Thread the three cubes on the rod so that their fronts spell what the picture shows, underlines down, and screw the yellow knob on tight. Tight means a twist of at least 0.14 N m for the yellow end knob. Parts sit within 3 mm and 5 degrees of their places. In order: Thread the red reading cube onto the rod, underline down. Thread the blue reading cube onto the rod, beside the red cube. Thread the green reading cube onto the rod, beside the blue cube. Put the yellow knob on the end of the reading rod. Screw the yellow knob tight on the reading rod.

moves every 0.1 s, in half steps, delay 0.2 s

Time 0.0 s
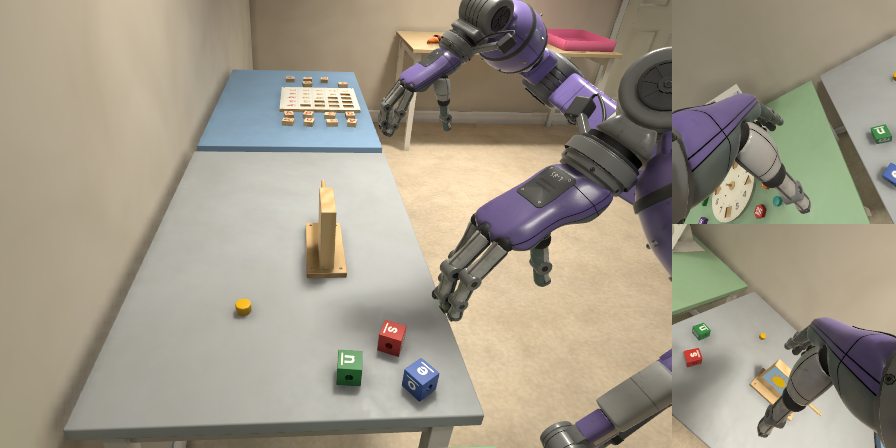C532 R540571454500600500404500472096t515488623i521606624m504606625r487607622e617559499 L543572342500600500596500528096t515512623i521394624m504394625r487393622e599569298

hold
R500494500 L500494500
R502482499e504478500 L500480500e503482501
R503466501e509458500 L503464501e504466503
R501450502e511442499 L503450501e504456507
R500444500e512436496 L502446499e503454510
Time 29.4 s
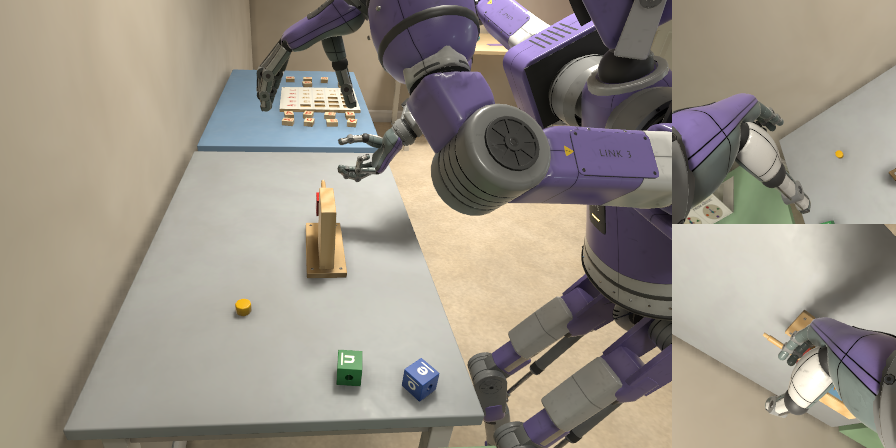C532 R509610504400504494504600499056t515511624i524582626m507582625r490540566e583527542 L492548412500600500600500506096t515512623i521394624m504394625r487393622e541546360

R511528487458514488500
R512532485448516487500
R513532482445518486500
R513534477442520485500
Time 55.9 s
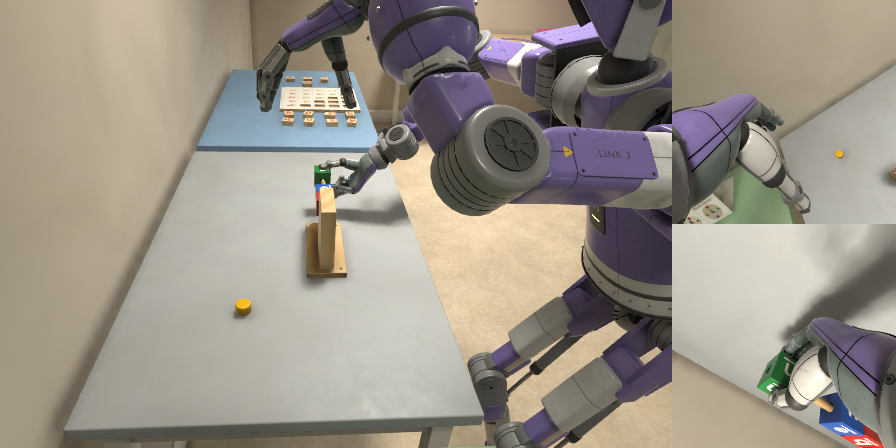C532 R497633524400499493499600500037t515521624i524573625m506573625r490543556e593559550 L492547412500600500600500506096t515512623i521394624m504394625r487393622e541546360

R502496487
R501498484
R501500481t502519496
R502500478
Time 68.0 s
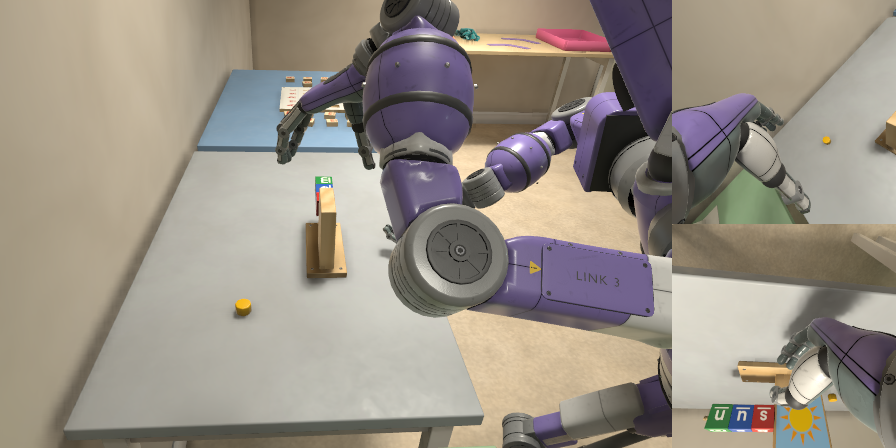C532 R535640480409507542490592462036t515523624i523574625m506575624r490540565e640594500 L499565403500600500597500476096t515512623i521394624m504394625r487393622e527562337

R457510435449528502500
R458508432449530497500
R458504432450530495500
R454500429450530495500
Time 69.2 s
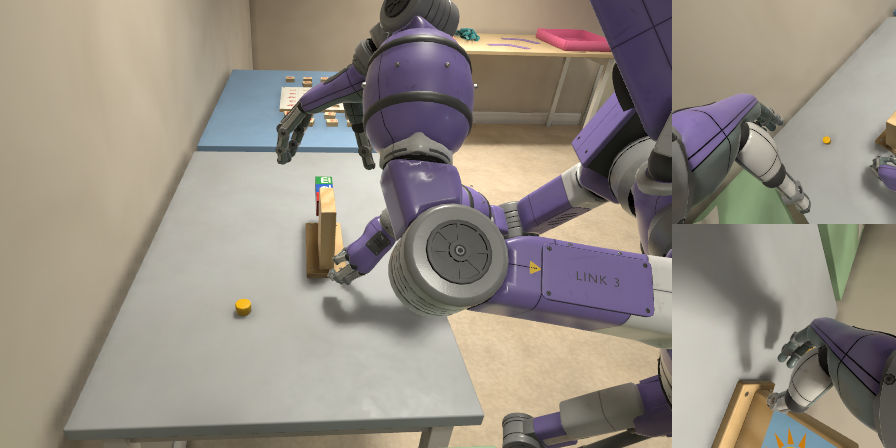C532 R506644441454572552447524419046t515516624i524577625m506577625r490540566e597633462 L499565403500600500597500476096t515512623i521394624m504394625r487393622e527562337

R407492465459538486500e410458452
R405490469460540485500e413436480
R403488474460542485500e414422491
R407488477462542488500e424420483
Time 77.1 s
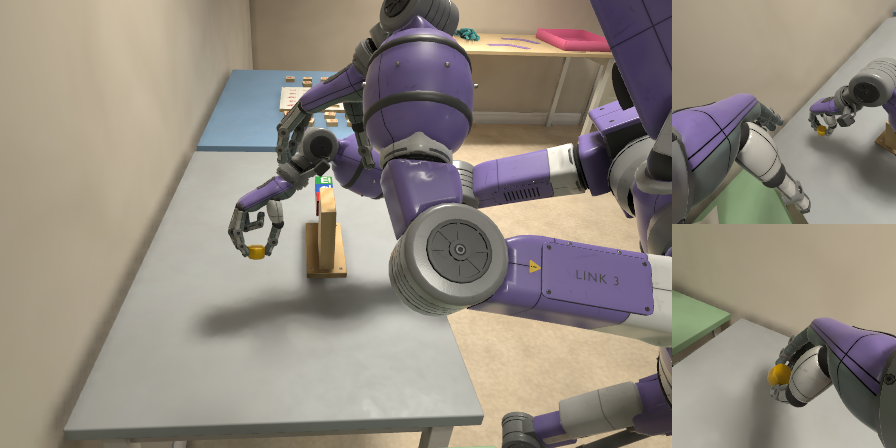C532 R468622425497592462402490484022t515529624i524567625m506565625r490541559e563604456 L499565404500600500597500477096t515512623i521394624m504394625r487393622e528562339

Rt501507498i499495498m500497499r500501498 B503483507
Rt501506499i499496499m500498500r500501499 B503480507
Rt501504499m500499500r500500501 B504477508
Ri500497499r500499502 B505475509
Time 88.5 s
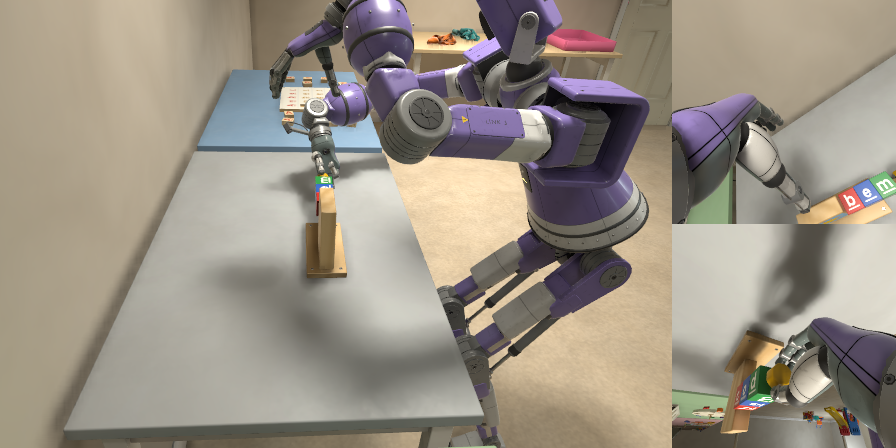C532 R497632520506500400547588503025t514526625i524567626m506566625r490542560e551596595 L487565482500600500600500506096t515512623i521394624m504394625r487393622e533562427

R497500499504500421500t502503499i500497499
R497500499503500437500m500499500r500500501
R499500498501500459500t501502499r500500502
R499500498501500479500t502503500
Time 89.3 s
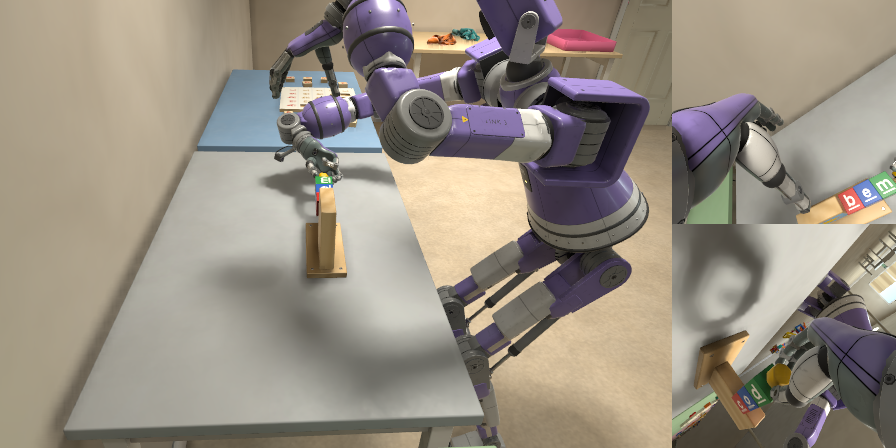C532 R496632519506500400590542505024t514527624i524567626m506565625r490541563e540598580 L487565482500600500600500506096t515512623i521394624m504394625r487393622e533562427

R497504499499500498500t500499500i500499500m500500501r500500502
Rt500498500i500501500m500501500
R497504499500500500500t500498500i500502500m500502500
R499502498499500503500t501498500i500503500m500502499
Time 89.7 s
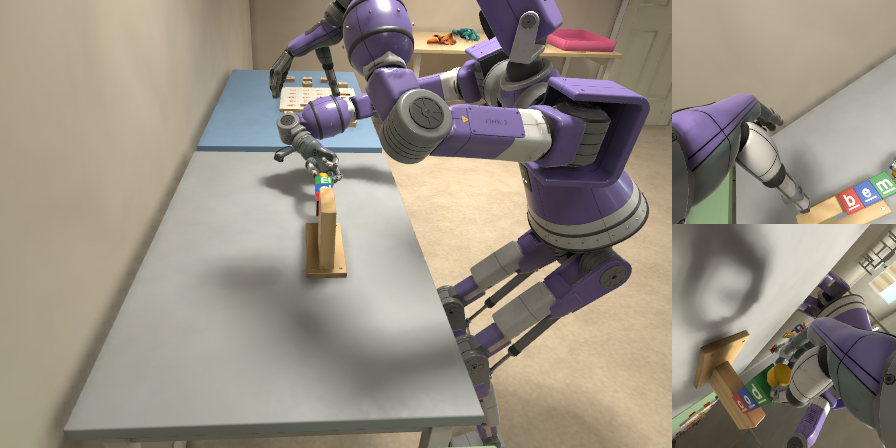C532 R496632519506500400591542505027t514525625i524568626m506567626r490541563e539598579 L487565482500600500600500506096t515512623i521394624m504394625r487393622e533562427

R500500500500500504500t501497500i500503500m500503500
R500500500500500513500t501495500i500505500m500506500r500500501
R500498500500500530500t500496500i500503500m500505500r500500502
R501500502497500551500t500498500m500503500
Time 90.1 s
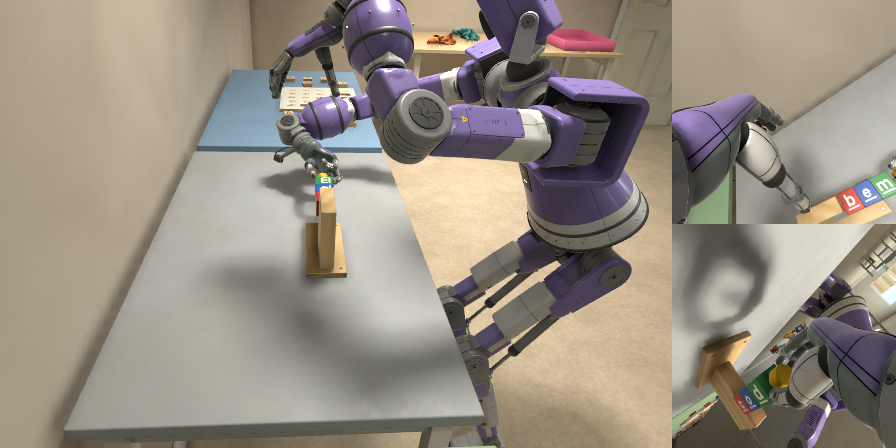C532 R496632519506500400589546505034t515522625i524572626m506571625r490541564e540598580 L487565482500600500600500506096t515512623i521394624m504394625r487393622e533562427

R501500502495500577500
R501500502494500596500e557486579
R501498502492500606500
R503500501493500607500r500499501
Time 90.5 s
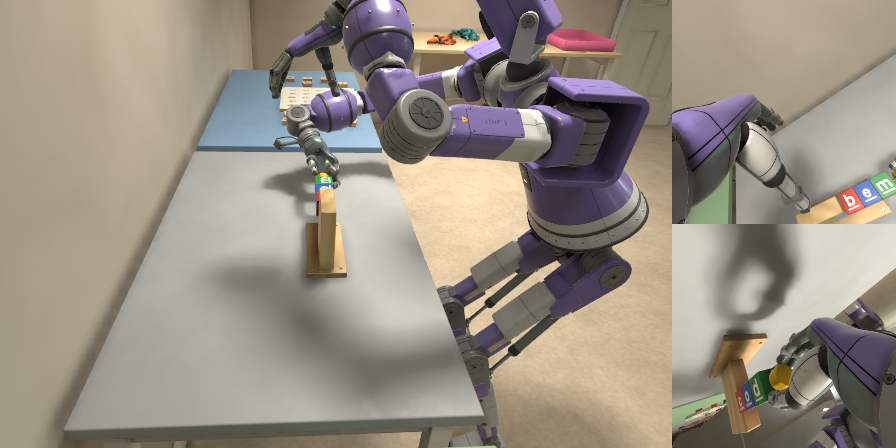C532 R496632519506500400556583503038t515520625i524573626m506574625r490541565e548596592 L487565482500600500600500506096t515512623i521394624m504394625r487393622e533562427

R503500501494502605500
R501500502493502603500
R501500502494502605500e567504542
R503500501494502605500
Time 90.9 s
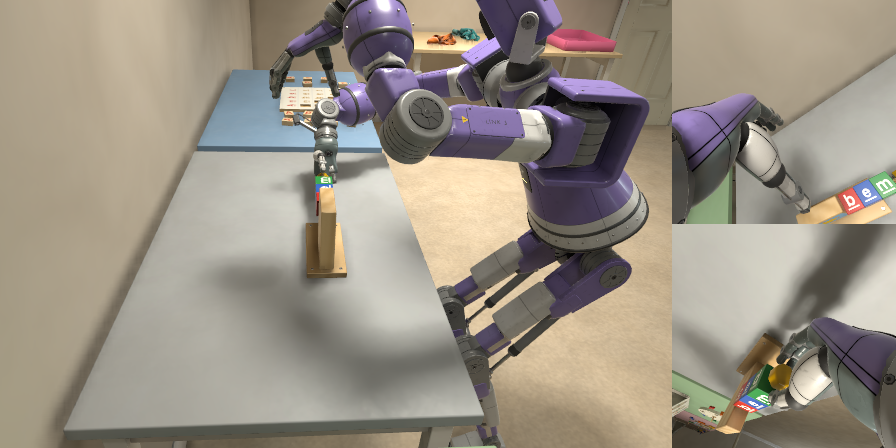C532 R496632519507500400484599499038t515520625i524573626m506574625r490540566e562596605 L487565482500600500600500506096t515512623i521394624m504394625r487393622e533562427

R503500501493500603500
R502502499492500601500t500505500i500494500m500495500
R499504498492502597500t500506500
R500504500492502592500i500494500m500495500
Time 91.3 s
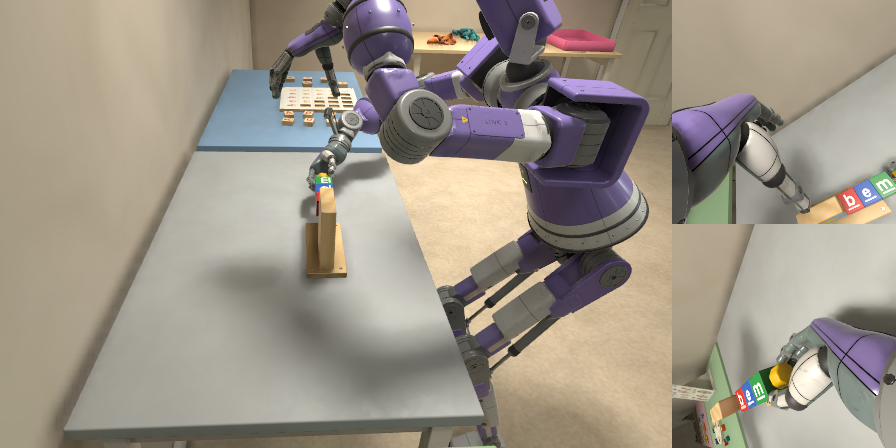C532 R497632519508500400422563494036t515521625i524572626m506573625r490540566e574602608 L487565482500600500600500506096t515512623i521394624m504394625r487393622e533562427

R499504503494502575500t500501500i499498500m500499500
R500506504494502557500t501508498i499495499m500496499r500501498
R499504503495502534500t502516495i498491497m500492497r500500497
R501502502497502511500t502518495i499490497m499491497r500500497
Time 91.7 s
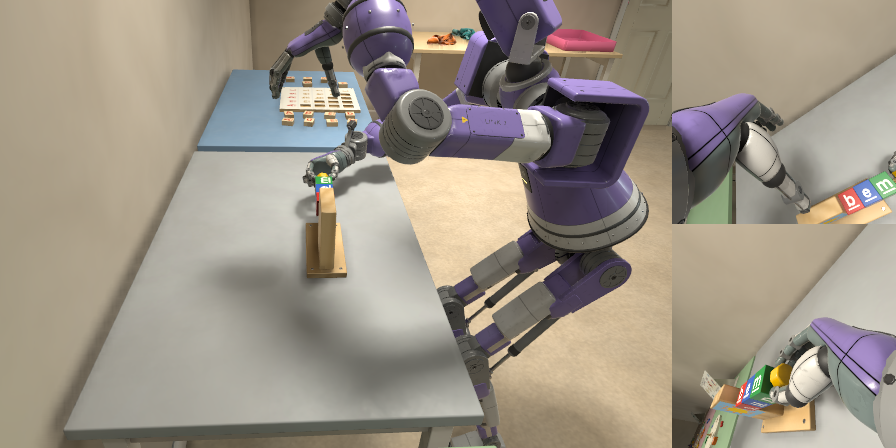C532 R497632519507501400401512493027t515526624i524568626m506569626r490540566e586623597 L487565482500600500600500506096t515512623i521394624m504394625r487393622e533562427

R500500500501500479500t501517495i499488497m499491497r500500497
R500498500503500449500t501517495i499488497r500500497
R499498498503498424500r500500497
R501500497505498407500t503514496i498491497m501494498r500500497
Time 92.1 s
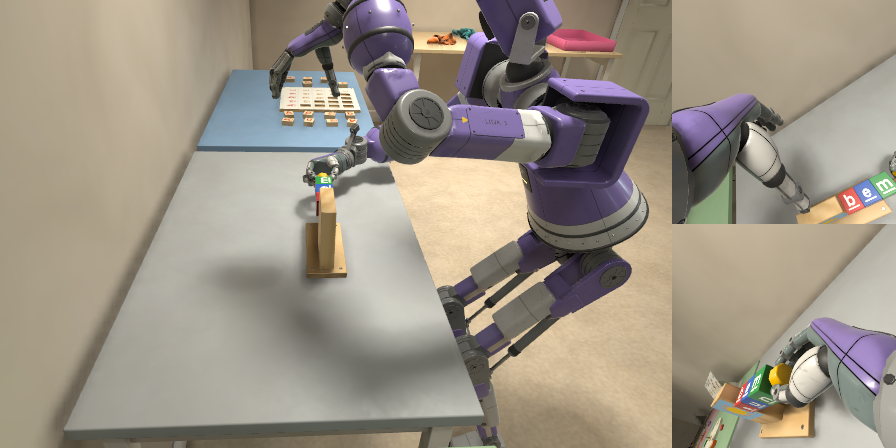C532 R497632519507500400403522493023t514528624i524566625m505566625r490540562e584620600 L487565482500600500600500506096t515512623i521394624m504394625r487393622e533562427

R501500502507500401500t504513497i498492498m501495498r500501497e429382537
R501500502510500393500t504511497i498493498r500501497
R499500503510500393500t503510498m500496499
R498500501508500394500t503509498r500501498
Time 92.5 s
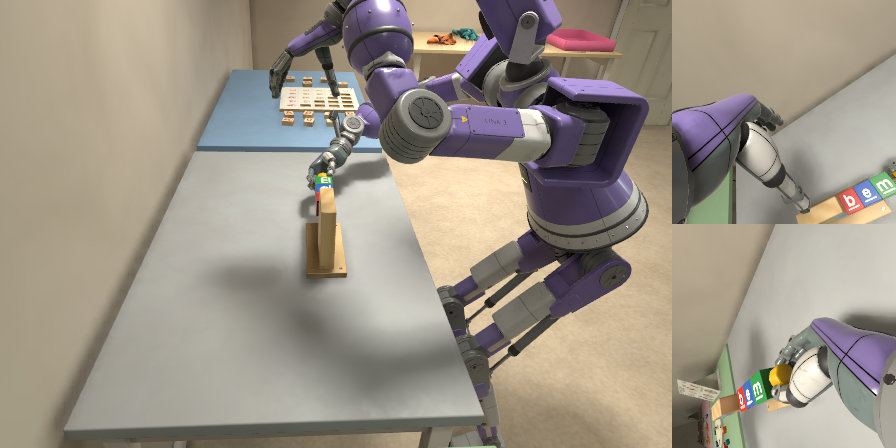C532 R497632519507499400439579495023t514528624i524567626m506567625r490541558e570597608 L487565482500600500600500506096t515512623i521394624m504394625r487393622e533562427

R498500501508500394500
R498500501508500394500i499493498m500497499r500501499
R497500499507500393500t502509498r500501499
R497500499508498394500t502508498i499494499m500498499e426500432
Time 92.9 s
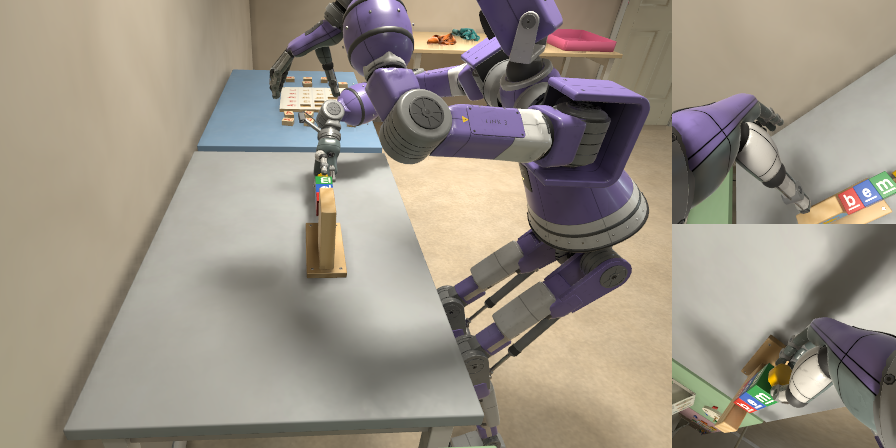C532 R496632519506499400509600500024t515527624i524566625m506566625r490542556e558594602 L487565482500600500600500506096t515512623i521394624m504394625r487393622e533562427

R497500499507498397500
R497500499505500398500
R497502499503500415500
R499502498502500440500t502506499i500496499m500499500
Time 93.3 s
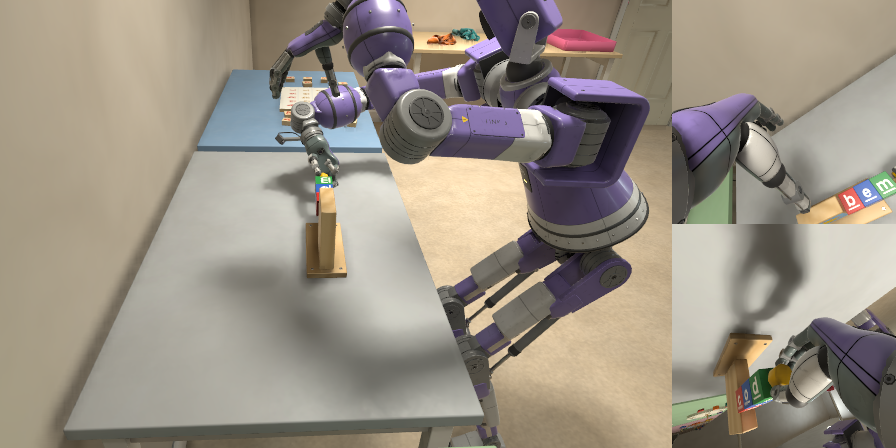C532 R496632519506500400575566505024t514527624i524567626m506566625r490543555e544596587 L487565482500600500600500506096t515512623i521394624m504394625r487393622e533562427

R500502500502500465500t501502500i500499500
R500502500500500482500t500499500i500501500m500501500
Rt500499500
Rt501498500i500502500m500502500
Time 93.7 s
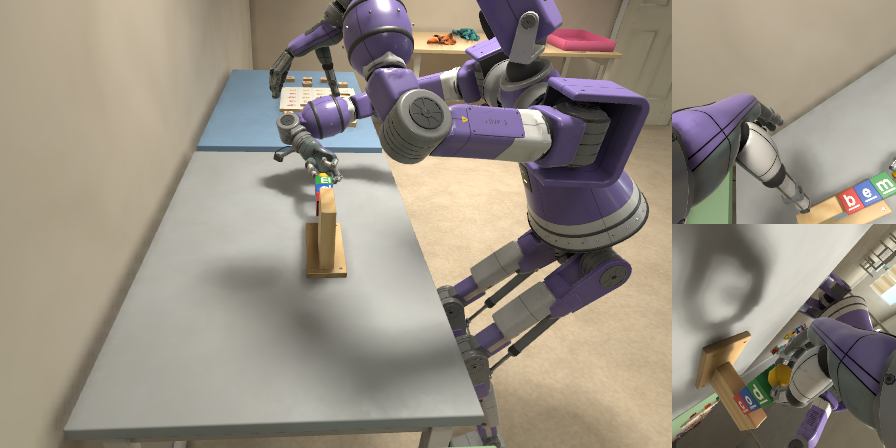C532 R496632519506500400591541506026t514526624i524567626m506567625r490543555e539598579 L487565482500600500600500506096t515512623i521394624m504394625r487393622e533562427

Rt501498500i500503500m500503500
Rt501495500i500506500m500505500r500499502
Rr500499505
Rr500498507
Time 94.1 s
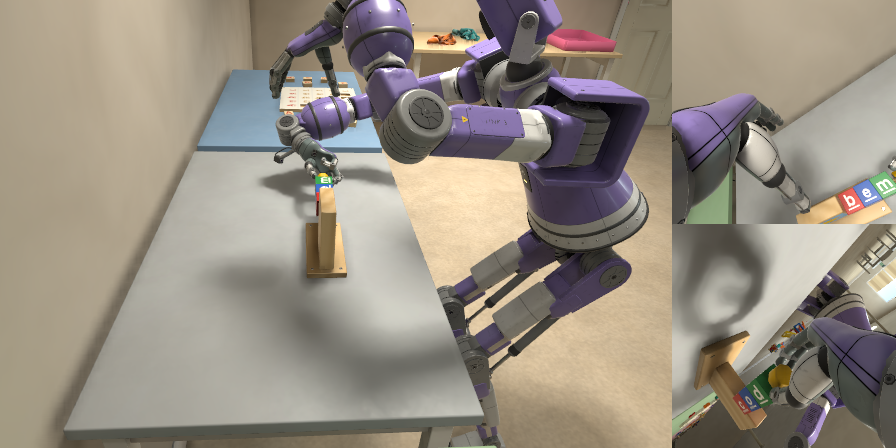C532 R496633519506500400591541506032t514523624i524571626m506571625r490543556e539598578 L487565482500600500600500506096t515512623i521394624m504394625r487393622e533562427

R500500500500500504500r500498506
R500500500498500522500i500500499r500499505
R500498500496500545500e521484545
R500498500495500573500r500500502
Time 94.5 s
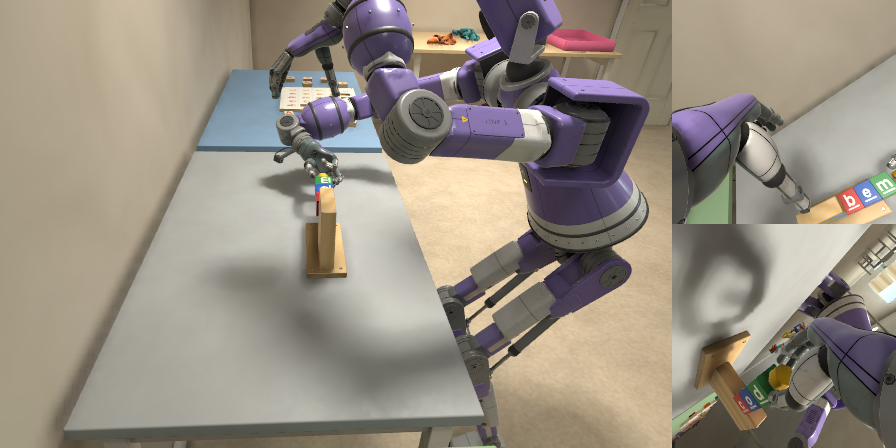C532 R496633519506500400589546505038t514520624i524574626m507573625r490540564e540598580 L487565482500600500600500506096t515512623i521394624m504394625r487393622e533562427

R501498502495502593500
R501500502494502605500r500500501
R501498502495500607500
R501498502494500609500e574492568
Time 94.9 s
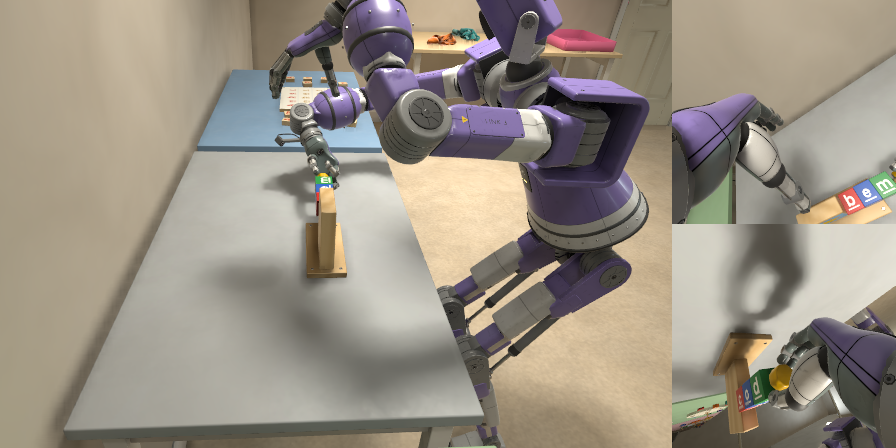C532 R496632519506499400547588502038t514520624i524574625m506573625r490540566e550595595 L487565482500600500600500506096t515512623i521394624m504394625r487393622e533562427

R503500501493502607500
R503500501491502608500
R503500501493500607500
R500500500493502603500
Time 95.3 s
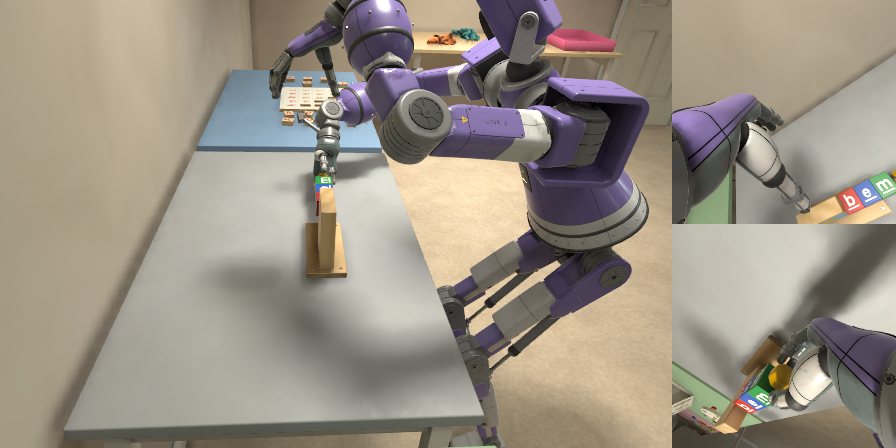C532 R496632519507499400472596498038t514520624i524574625m506573625r490540566e564595606 L487565482500600500600500506096t515512623i521394624m504394625r487393622e533562427

R500502500494502600500t501502500m500499500
R500502500492502597500t501505500i500496500m500495500
R500502500492500597500
R501504502493502585500t500504500m500495500
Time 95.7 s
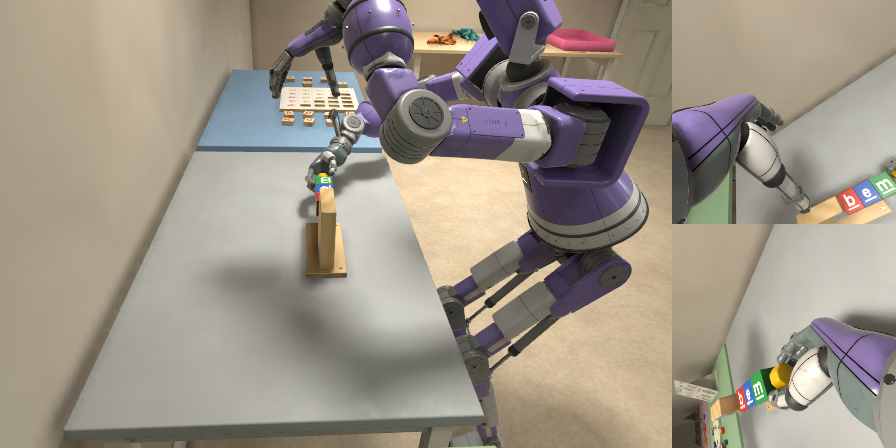C532 R497632519508500400416553494035t515522624i524573625m506572625r490540566e576605607 L487565482500600500600500506096t515512623i521394624m504394625r487393622e533562427

R500504504495504568500t500504500i500496500m499500500e551600433
R500504504495504546500m500501500
R499502503497502524500t500499500i500499501m500499500
R500502500499500494500t500509498i499497499m500494498r500500499
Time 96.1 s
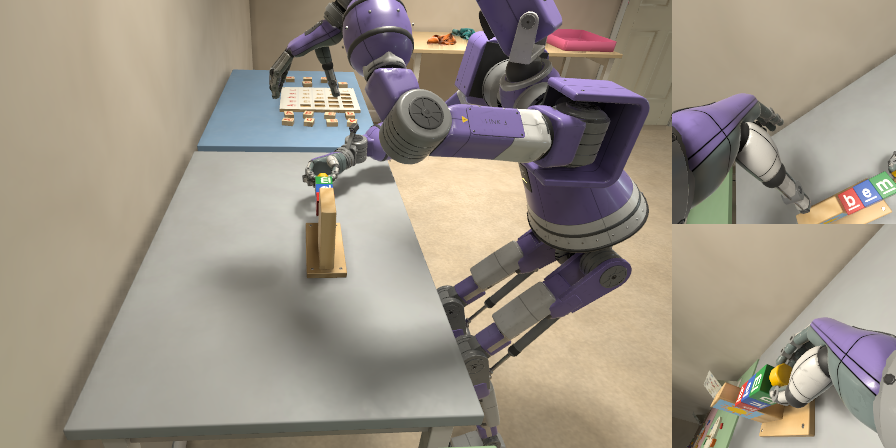C532 R497632519506500400400506494027t515527624i524568625m506570625r490540566e587625595 L487565482500600500600500506096t515512623i521394624m504394625r487393622e533562427

R499500498502498465500t501513496i499495498m500491497r500500497
R501498497503498437500t501512497m500493498
R501498497505500419500t502513496i499495499m500493498r500500497
R500498500505500407500t503517495i499492498m500492497r500500497
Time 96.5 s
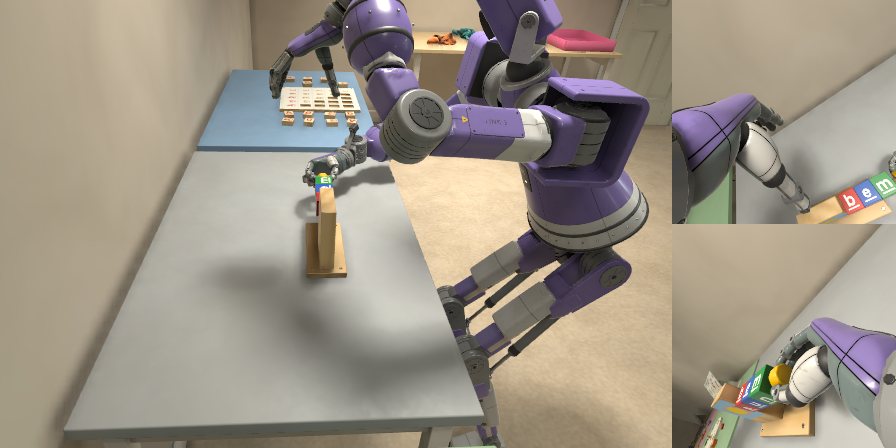C532 R497632519507500400404526493024t514529624i524568625m506567625r490540564e583617601 L487565482500600500600500506096t515512623i521394624m504394625r487393622e533562427

R499498503507500401500t504519494i499491498m500490497
R498500501509500396500t505522493i498489497m499488496r500500497e436420507
R496500502509502396500t505522492i498488497r500501497
R496500502508500394500t504521493i498489497m500490496
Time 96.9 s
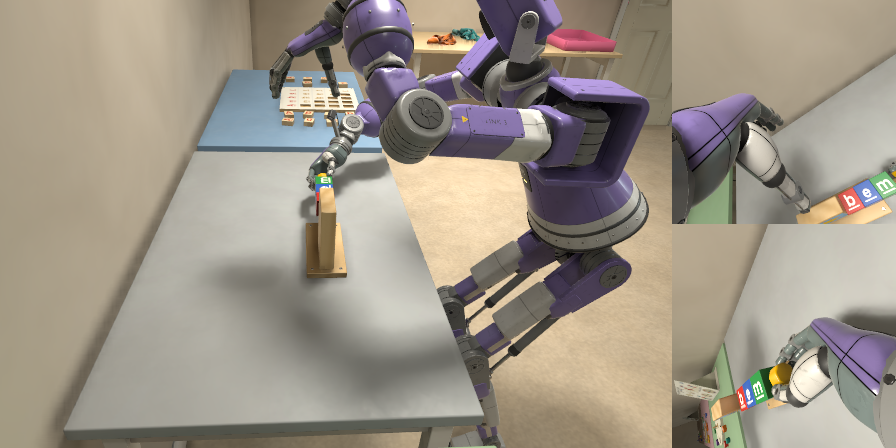C532 R497632519507499400442582495023t514529623i524568625m506566625r490540560e569596608 L487565482500600500600500506096t515512623i521394624m504394625r487393622e533562427

R496500502507500393500t503520494i499491498m500492497r500501498
R496500502509498392500t503518494i499492498m500493497r500501498
R498502501507498393500t503515496i499494499m500494498e426498440
R498502501507498393500t503512497i499495499m500496498r500501499
